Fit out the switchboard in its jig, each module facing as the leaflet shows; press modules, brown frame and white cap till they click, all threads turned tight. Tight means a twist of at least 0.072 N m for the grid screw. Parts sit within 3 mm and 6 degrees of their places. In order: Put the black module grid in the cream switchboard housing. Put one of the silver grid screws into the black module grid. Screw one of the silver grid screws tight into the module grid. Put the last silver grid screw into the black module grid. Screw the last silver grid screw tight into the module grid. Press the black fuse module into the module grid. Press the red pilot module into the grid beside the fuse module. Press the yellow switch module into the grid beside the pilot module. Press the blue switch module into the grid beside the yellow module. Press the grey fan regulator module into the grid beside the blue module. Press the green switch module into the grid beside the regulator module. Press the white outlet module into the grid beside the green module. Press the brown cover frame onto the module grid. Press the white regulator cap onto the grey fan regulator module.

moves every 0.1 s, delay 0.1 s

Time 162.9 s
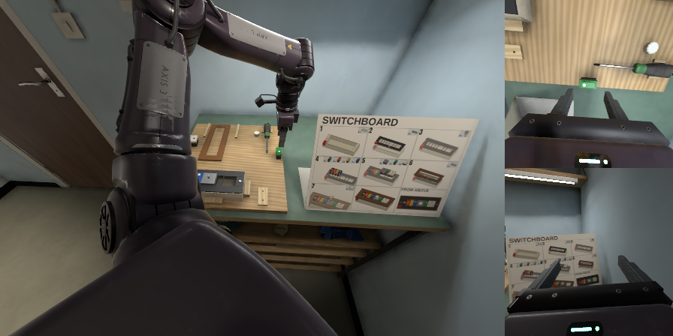C547 R612549272536507593593489465110e578610174 L528595379500600500507500600058e469501335 E550547

L499510498e501509507
L500522497e500517512
L499526498
L499523499
L500518499
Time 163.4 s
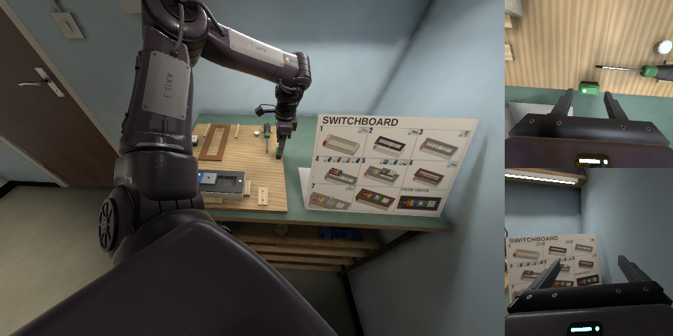C547 R612549272536507593593489465110e578610174 L528604378500600500507500600058e468506338 E550547

L500514498
L499507499
hold
hold
L500499498500500500460
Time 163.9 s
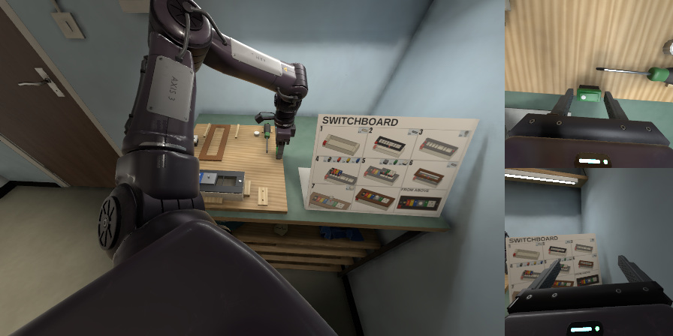C547 R612549271536507593593489465110e578610174 L528609378500600500507500600058e469509340 E550547

L500499498500500500460
L500499499500500500460
hold
L499499499500500500460
L499499499500500500490
L499499499500500500490
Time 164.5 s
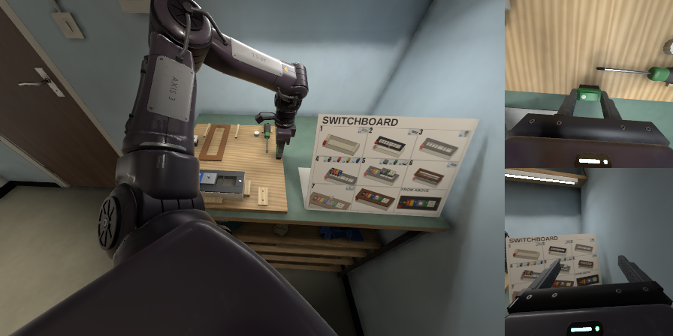C547 R612549271536507593593489465110e578610174 L528609378500600500507500600043e469509340 E550547

L499499499500500500490
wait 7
L501499498
hold
L500499499
hold
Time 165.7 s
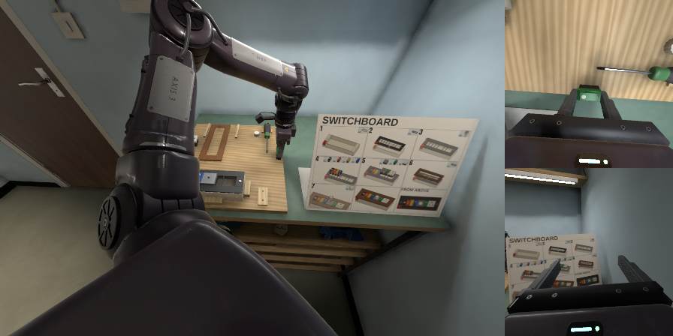C547 R612549271536507593593489465110e578610174 L528609378500600500507500600043e469509340 E550547

hold
L499486499
L499470499e495493496
L496455496501505499500e489489493
L491450493503513499500e484483488
L484463488508527498500
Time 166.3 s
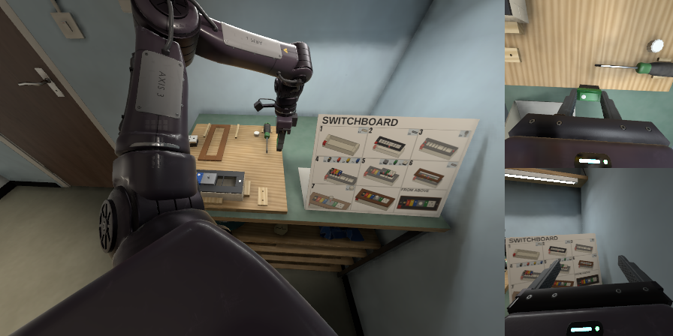C547 R612549271536507593593489465110e578610174 L527595377501600501513499599043e465506338 E550547

L477482483512540498500
L473493482515545499500
L473495482517545501500
L473495481517544505500e458502480
L473496480515544508500e465500477
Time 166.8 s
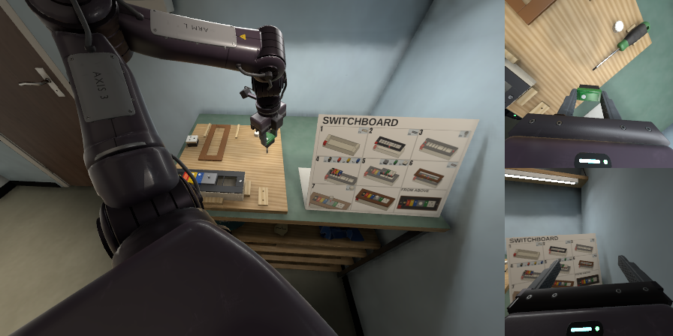C547 R612549272536507593593489465110e578610174 L515587369511597523577477559043e441503329 E550547

L473497479510543512500e471500479
L472498478507543515500e477499480
L472499478506543516500e480497478
L472499478504543516500e480499478
L471500477501543516500e482502480
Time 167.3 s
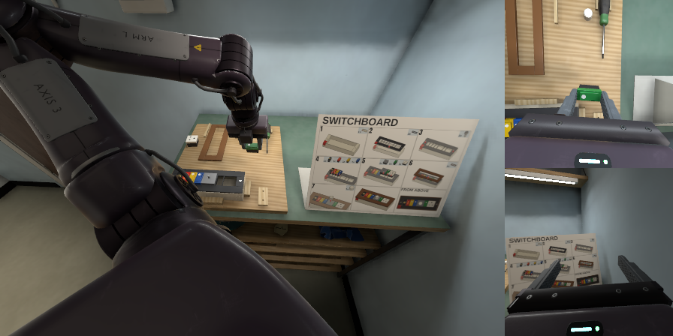C547 R613549272536507593593489465110e578610175 L500586357511595530597496478043e424503317 E550547

L471501477497544516500
L471503475491545515500
L470504474485545514500
L471504475486545511500
L473503477489543507500
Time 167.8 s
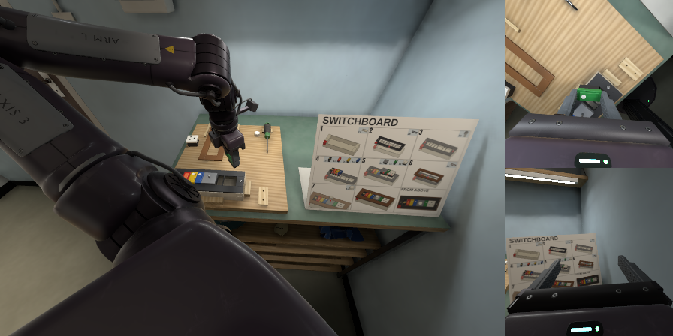C547 R613549272536507593593489465110e578610175 L484588344503600509546507411043e416502306 E550547

L477503480493536503500e491504487
L483504485497528501500e488509491
L490509491499517501500e494506497
L496512496500507501500e499503503
L499508499
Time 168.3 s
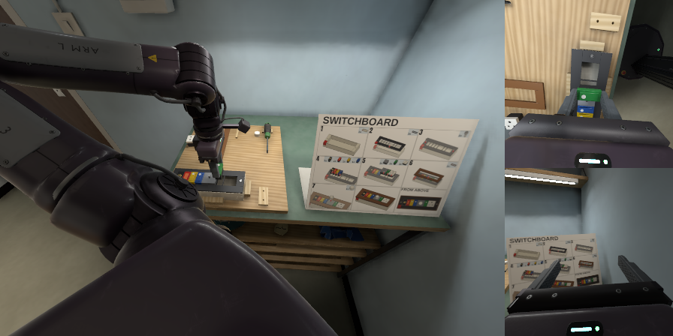C547 R613549272536507593593489465110e579610175 L475591337500600500495500400043e412503299 E550547

hold
hold
hold
hold
L500500499
hold
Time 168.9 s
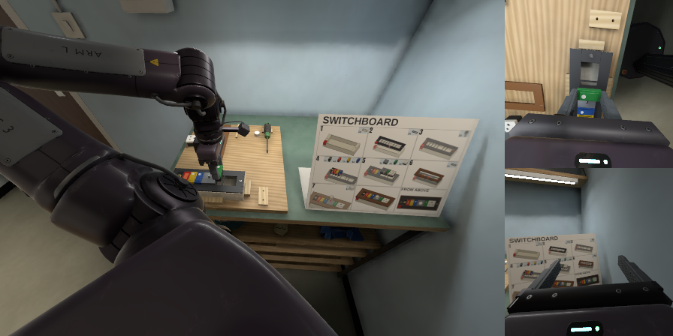C547 R613549272536507593593489465110e579610175 L474593337500600500494500400043e412504299 E550547

hold
hold
L499505499
L499510500
L499511500500501500500
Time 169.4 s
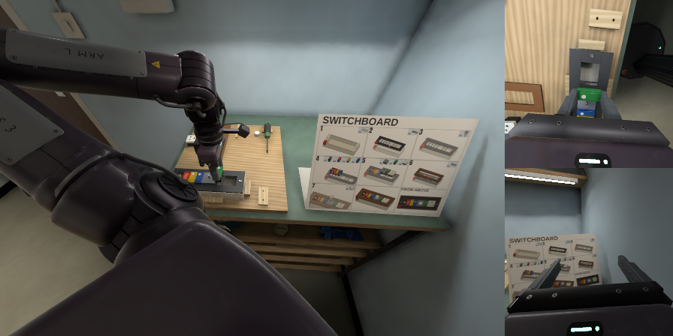C547 R613549272536507593593489465110e579610175 L474595337500600500494500400043e412504300 E550547

L499510499
L499509499
L499510499
L500514499
L500512499
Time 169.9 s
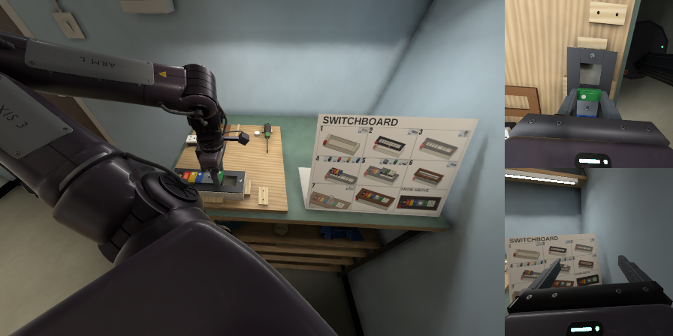C547 R613549272536507593593489465110e579610175 L474601337500600500493500400043e413505303 E550547

L500512499500500499500
L500514499
L500510499
L500509499
L500504499
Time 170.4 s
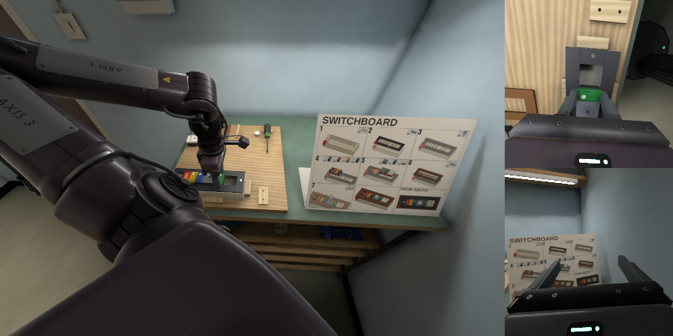C547 R613549272536507593593489465110e578610176 L474603338500600500493500400043e413506305 E550547

L500500499
L500497499
L500496499
L500495498
L499496498
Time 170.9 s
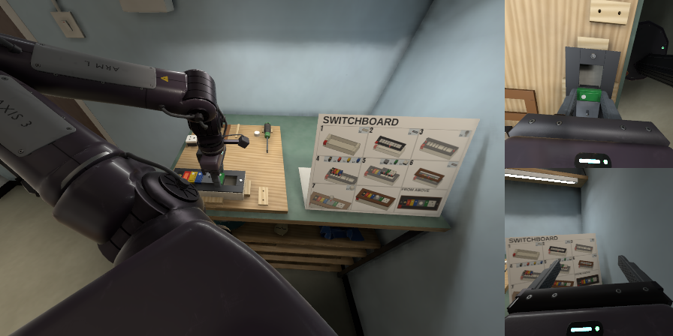C547 R613549272536507593593489465110e579610175 L474603337501600500493500400043e412506303 E550547

hold
hold
L500501499
L500503499500500501512
L499503499
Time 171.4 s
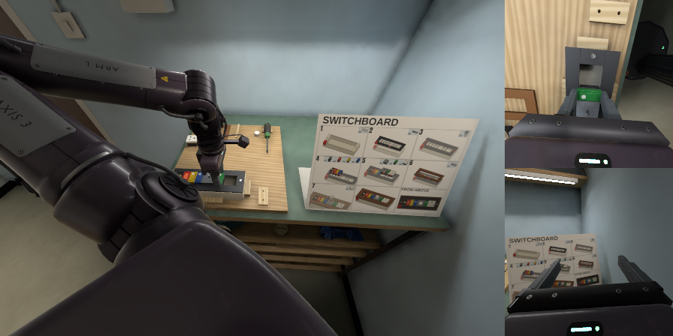C547 R613549272536507593593489465110e579610175 L474603337500600500493500400043e412506304 E550547

L499501499
hold
hold
hold
hold
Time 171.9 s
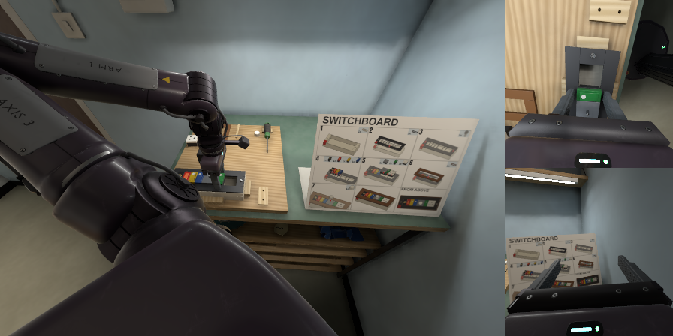C547 R613549272536507593593489465110e579610175 L474603337500600500493500400055e413506304 E550547

hold
L499487500500499500500
L496475505501496499503
L486474522507484499500
L475480540513470499500e493500484
L468486552519462497500e487513489
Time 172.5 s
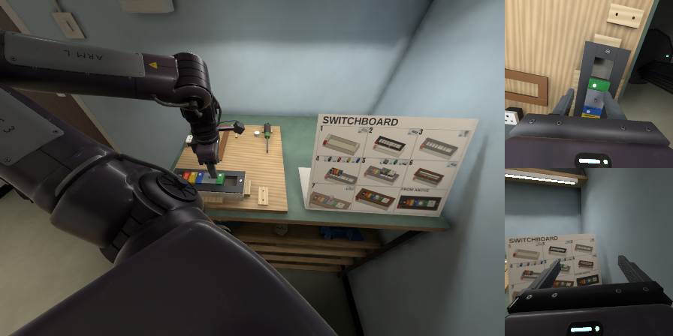C547 R613549272536507593593489465110e579610175 L470594344500600507511507401055e411504299 E550547

L465491558522460495500e487514492
L464495558517459494500e495509502
L464497556509458492500
L465501553500459490500e509502527
L466504550493460489500
